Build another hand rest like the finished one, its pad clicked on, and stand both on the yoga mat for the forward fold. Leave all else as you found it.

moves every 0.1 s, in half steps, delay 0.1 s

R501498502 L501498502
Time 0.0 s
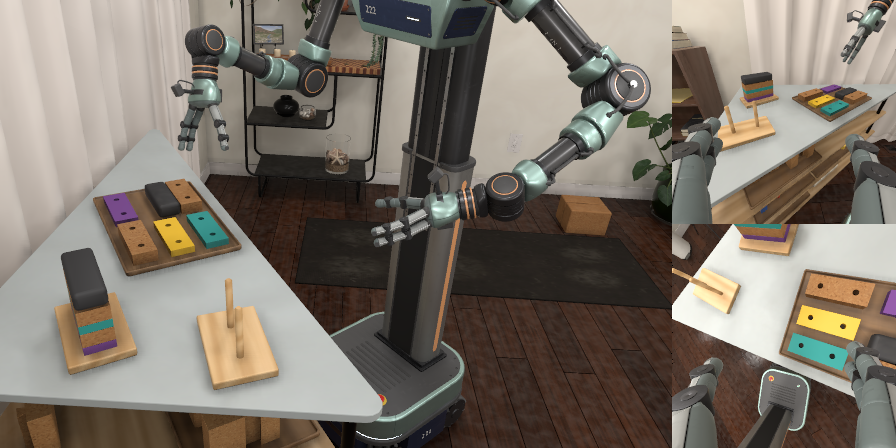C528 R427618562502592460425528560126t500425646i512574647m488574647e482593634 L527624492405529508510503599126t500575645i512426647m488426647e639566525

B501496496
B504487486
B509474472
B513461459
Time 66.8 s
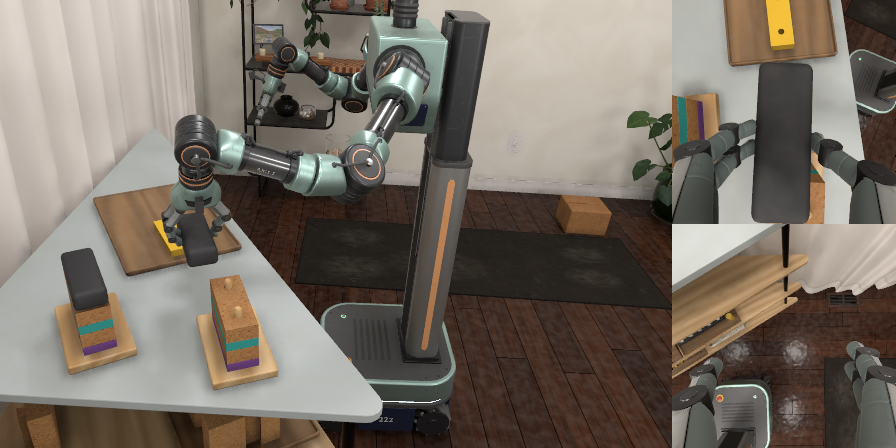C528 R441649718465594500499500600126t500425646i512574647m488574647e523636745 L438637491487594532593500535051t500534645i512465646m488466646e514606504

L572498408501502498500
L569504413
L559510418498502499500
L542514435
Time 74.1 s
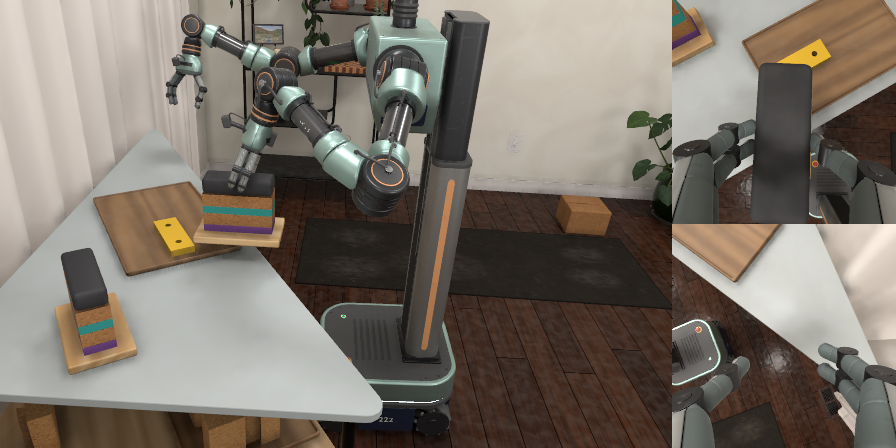C528 R383635697489594468406500535072t500455645i512544646m488544646e466603707 L450631548465594499503502600051t500533644i512465646m488465647e527611503

hold
hold
hold
hold
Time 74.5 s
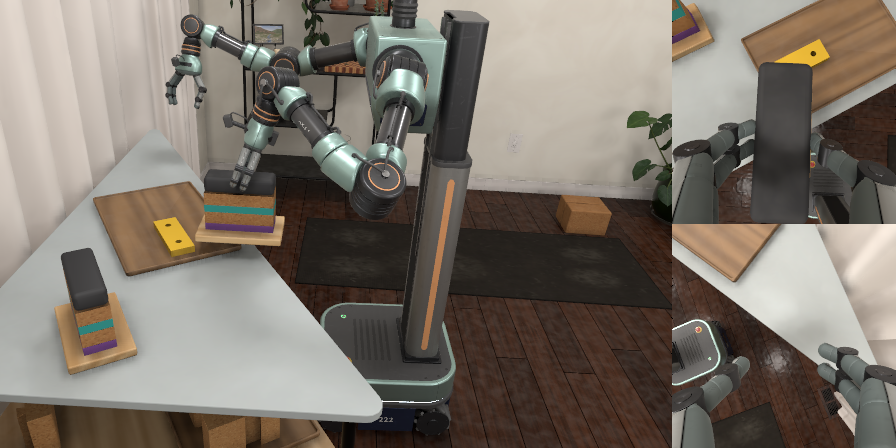C528 R383635697489594468406500535072t500455645i512544646m488544646e466603707 L451631549465594499501501600051t500533644i512465646m488465647e526614505

hold
R505498503
R507496506 L506494500
L506494500
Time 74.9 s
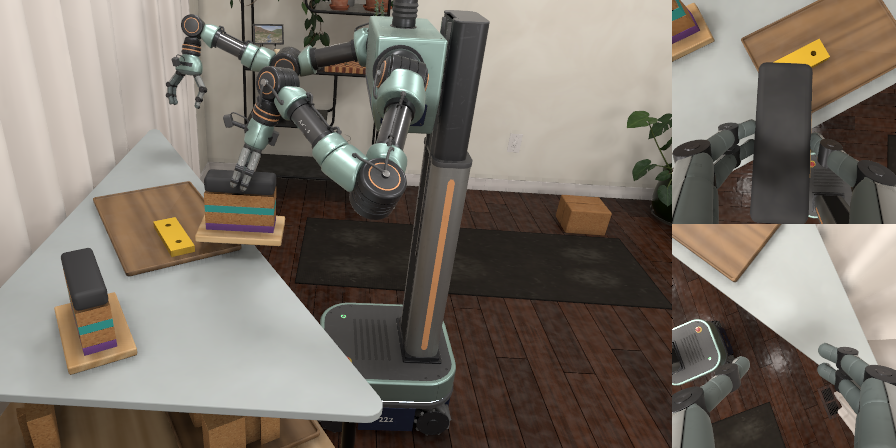C528 R383635697489594468406500535072t500455645i512544646m488544646e466603707 L451631549465594500501501600051t500533644i512465646m488465647e526614505

hold
R504498501
hold
hold
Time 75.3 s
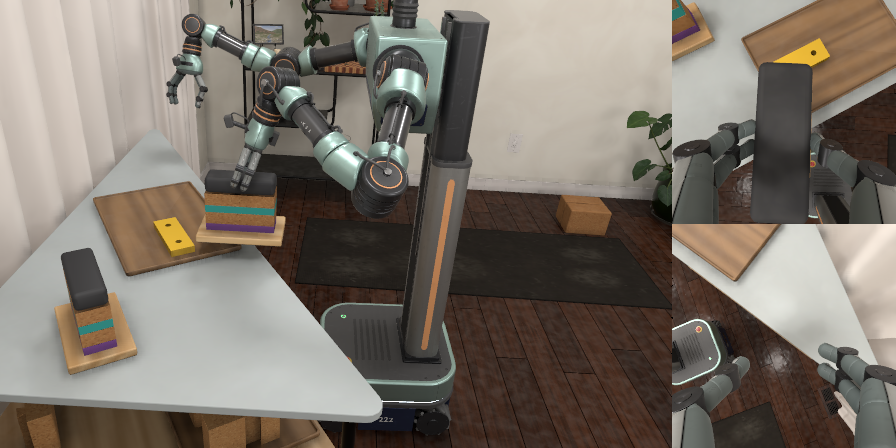C528 R383635698489594468406500535072t500455645i512544646m488544646e466603707 L451631548465594499501501600051t500533644i512465646m488465647e526613504

R504498501 B501503507
B504510520
B506519537
B509526551
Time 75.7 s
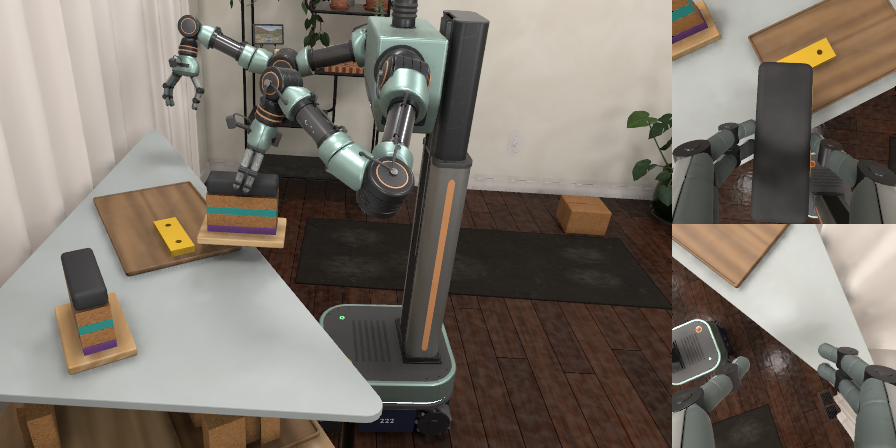C528 R380635690490594467405500531072t500455645i512544646m488544646e464603703 L453630544465594498498502600051t500533644i512465646m488465647e529613502

B510532562
B511536570
B511539575
B511538574
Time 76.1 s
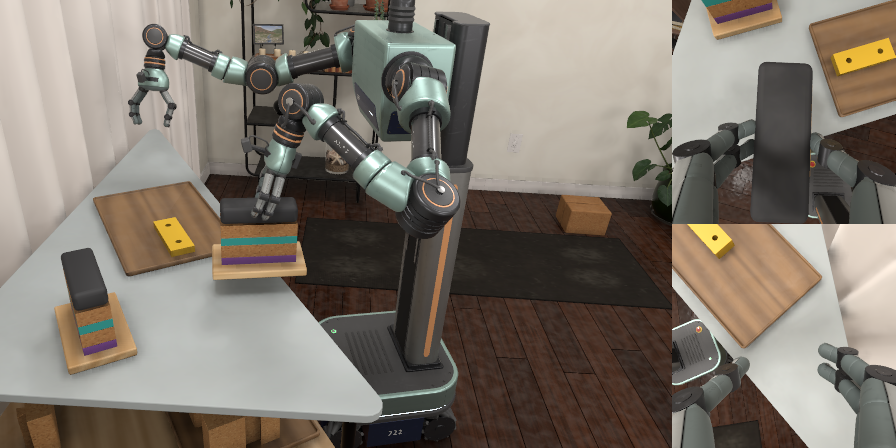C528 R369635642496594466401501513072t500455645i512544646m488544646e450603674 L468631511466594492479501598051t500533644i512465646m488465647e548613486

B511536571
B510531563
B508526553
B506521541
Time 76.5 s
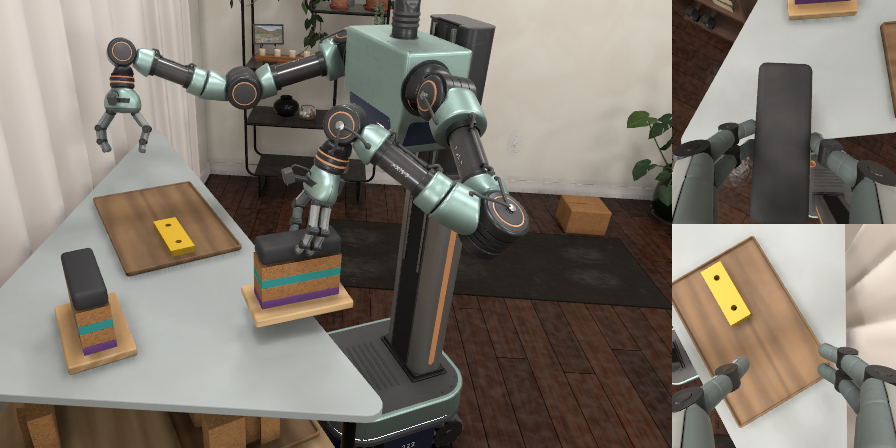C528 R368635589503594467400500494072t500455645i512544646m488544646e440603636 L490631480468594486461501592051t500533644i512465646m488465647e574612472

B504512524
B503505512
B506505513
B512512526
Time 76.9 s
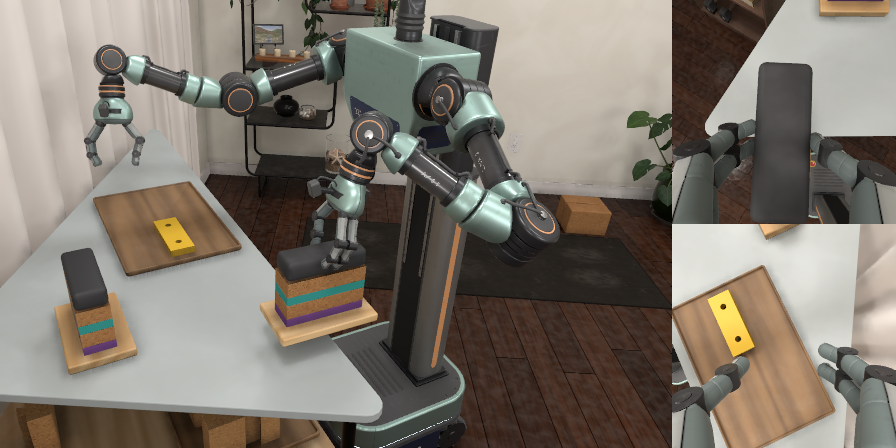C528 R370635572505594467401500487072t500455645i512544646m488544646e438603620 L499631472469594483455501589051t500533644i512465646m488465647e586613468

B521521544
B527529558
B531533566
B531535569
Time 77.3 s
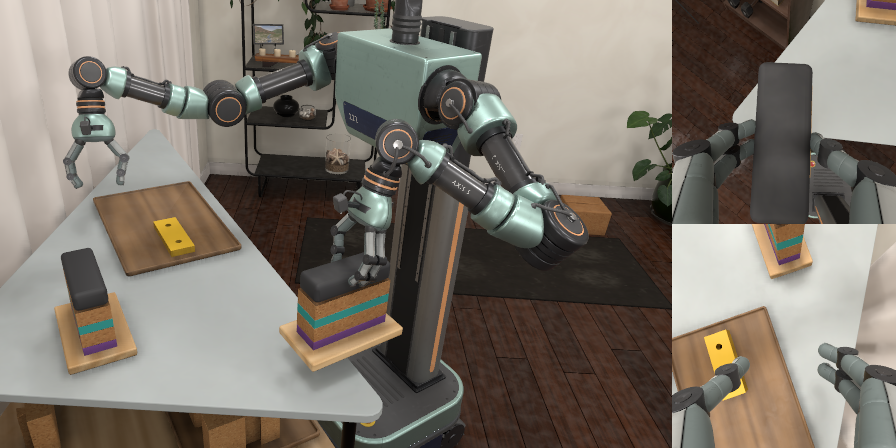C528 R371635536510594467404501474072t500455645i512544646m488544646e434603596 L513631453472594479443501582051t500533644i512465646m488465647e597613462

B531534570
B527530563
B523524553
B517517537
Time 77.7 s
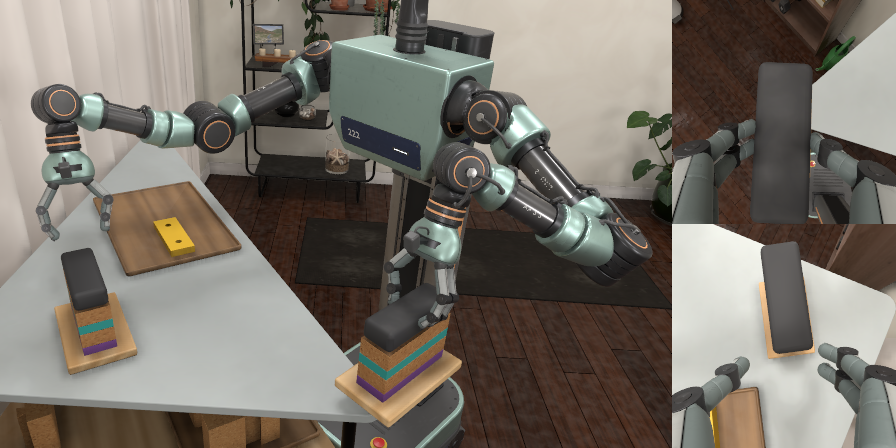C528 R383635483515594470410500456072t500455645i512544646m488544646e433603554 L537631430476594474428501570051t500533644i512465646m488465647e620612455

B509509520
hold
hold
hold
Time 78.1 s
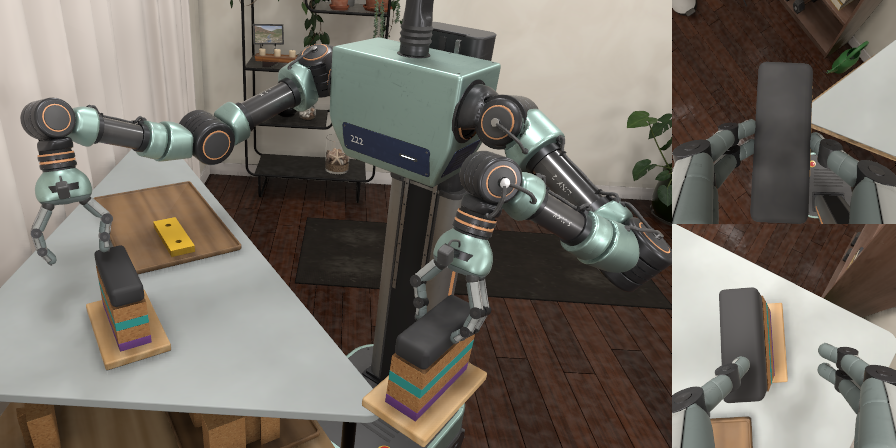C528 R388635470517594471413500451072t500455645i512544646m488544646e434603539 L545631425477594473425501566051t500533644i512465646m488465647e628613453

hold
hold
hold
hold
